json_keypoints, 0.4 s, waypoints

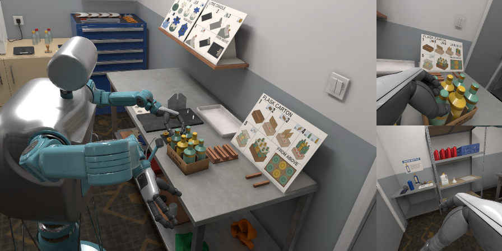R 456 -308 221, 77 -15 -61, -19 -98 0, 96, tips 15 -12 123, 21 106 124, 4 106 125. L 492 259 133, 28 -74 -61, -94 -35 -1, 33, tips 16 -22 124, 21 -70 126, 4 -71 125. Base. Camera 387 -973 872, 11 86 -49, 99 -8 8
{"right": {"points": [362.9, -290.3, 295.0, 466.8, -251.4, 221.1, 445.0, -365.4, 221.6], "thumb": [15.0, -12.0, 123.1], "index": [21.2, 105.6, 124.3], "middle": [4.0, 106.3, 125.3]}, "left": {"points": [458.6, 348.4, 205.4, 467.5, 250.0, 132.4, 517.1, 268.3, 132.9], "thumb": [15.5, -22.5, 124.3], "index": [21.5, -69.9, 125.5], "middle": [4.2, -70.7, 125.3]}, "base": [0.0, 0.0, 0.000]}

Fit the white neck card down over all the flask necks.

{"left": {"points": [458.6, 348.4, 223.7, 467.7, 250.0, 150.7, 517.0, 268.3, 151.2], "thumb": [15.5, -23.2, 124.2], "index": [21.4, -70.8, 125.5], "middle": [4.2, -70.8, 125.3]}}
